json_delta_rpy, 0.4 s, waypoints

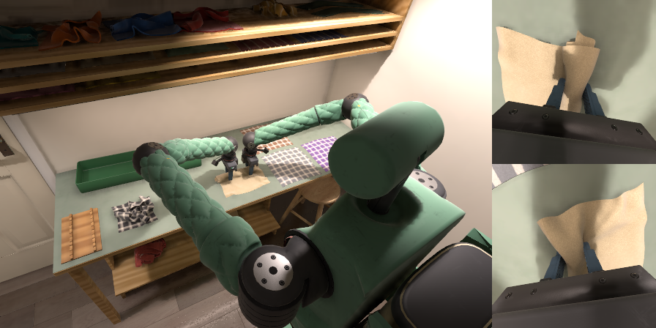R 800 -186 15, -1 0 -100, -99 14 1, 34. L 819 -69 17, 0 1 -100, 99 -14 0, 34. Base. Camera -77 426 1045, 61 -41 -68, -52 -85 4

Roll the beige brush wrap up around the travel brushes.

{"right": {"position": {"x": 2.6, "y": 0.4, "z": 17.2}, "rotation": {"roll": 0.0, "pitch": -0.1, "yaw": 0.0}, "grip": 0.29}, "left": {"position": {"x": 1.5, "y": 0.2, "z": 15.8}, "rotation": {"roll": 0.0, "pitch": -0.1, "yaw": 0.0}, "grip": 0.29}}
